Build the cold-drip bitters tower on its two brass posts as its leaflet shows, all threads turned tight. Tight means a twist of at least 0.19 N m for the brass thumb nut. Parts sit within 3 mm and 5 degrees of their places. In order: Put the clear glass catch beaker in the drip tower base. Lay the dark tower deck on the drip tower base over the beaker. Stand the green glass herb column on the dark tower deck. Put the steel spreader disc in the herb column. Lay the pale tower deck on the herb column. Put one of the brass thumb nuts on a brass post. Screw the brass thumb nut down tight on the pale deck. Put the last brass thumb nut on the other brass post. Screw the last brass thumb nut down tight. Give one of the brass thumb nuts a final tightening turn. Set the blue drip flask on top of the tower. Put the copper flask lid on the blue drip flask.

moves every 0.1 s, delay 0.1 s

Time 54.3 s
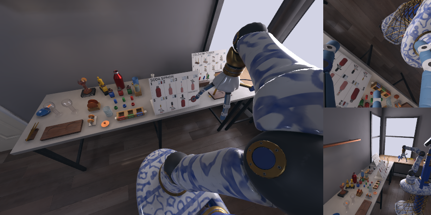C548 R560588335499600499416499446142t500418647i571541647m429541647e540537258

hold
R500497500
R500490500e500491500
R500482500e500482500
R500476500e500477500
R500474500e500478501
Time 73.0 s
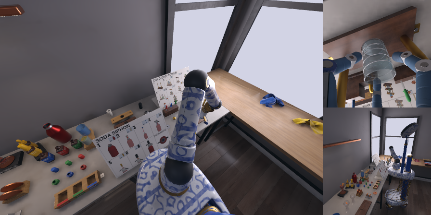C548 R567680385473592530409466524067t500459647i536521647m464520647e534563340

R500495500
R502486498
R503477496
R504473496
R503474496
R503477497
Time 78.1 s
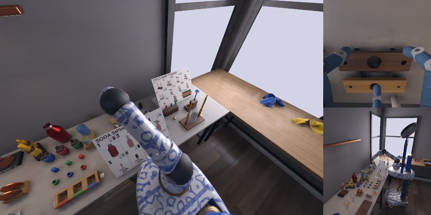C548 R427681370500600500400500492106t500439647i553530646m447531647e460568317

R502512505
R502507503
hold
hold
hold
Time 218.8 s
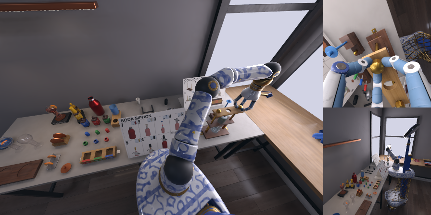C548 R625628366500600500431500428020t500482646i516509646m485509645e548572341

R500500500500499500500t500508496i490494495m508494496
R500500500500494500500t500503499i497498499m503498499
R500500500500486500500t500499500i501500500m499500500
R500500500500467500500t500499500i501500500m499501500
R500500500500449500500t500498500i502500500m499501500
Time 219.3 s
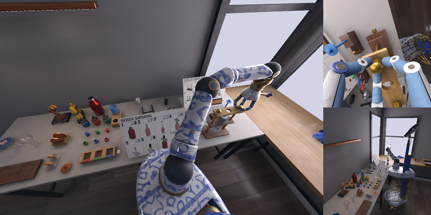C548 R625628366500600500438500422022t500481646i517510646m484509646e548572341

R500499500500440500500t500498500i502500500m499502500
R500499500499437500500t500498500m499502500e502493494
R499499500499437500500i501501500
R500500500500438500500t500499500i501501500m499500500
R500499499500438501500t500499500i501501500m498500500
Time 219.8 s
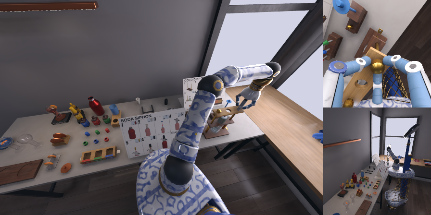C548 R625628366500600499534499406027t500478646i519510647m482511646e549568337

R500499500500437501500t500499500i501501500
R500499500500438500500t500499500m498501500e503495493
R500500500500437500500
R500500500499437500500
R500500500499437500500
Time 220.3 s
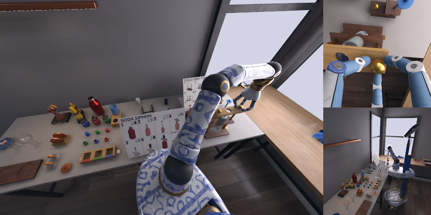C548 R625628366500600500600500501031t500477646i520511647m480512646e551563332

R500499500500438500500
R500499500500437500500
R500500500500438500500
R500500500499438500500
R500499500499438500500
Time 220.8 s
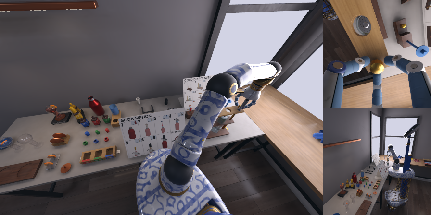C548 R625628366500600500543500590031t500476646i521511647m480512646e554559326

R500499500499438500500
R500500500500438500500
R500500500500438501500e504498494
R500500499499438500500
R499500500499438500500
